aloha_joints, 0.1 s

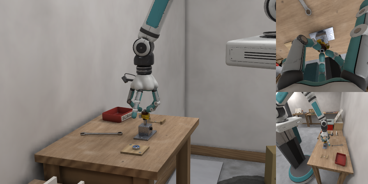R joints -26 47 109 1 24 168, 500 215 101, 0 0 -100, -80 -61 0, 19, tips 0 -17 133, 112 -37 129, 10 14 132, -10 14 132, -113 -37 129. Torso joints 876. Base. Camera -380 1311 498, 62 -75 -22, -77 -64 -2
[-0.451, 0.818, 1.898, 0.010, 0.421, 2.933, 0.12, 0.000, -0.017, 0.133, 0.112, -0.037, 0.129, 0.010, 0.014, 0.132, -0.010, 0.014, 0.132, -0.113, -0.037, 0.129, 0.876, 0.000, 0.000, 0.000]

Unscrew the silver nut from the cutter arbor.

[-0.451, 0.819, 1.897, 0.009, 0.423, 2.846, 0.10, 0.000, -0.014, 0.133, 0.112, -0.037, 0.130, 0.009, 0.012, 0.132, -0.008, 0.012, 0.132, -0.112, -0.037, 0.129, 0.876, 0.000, 0.000, 0.000]
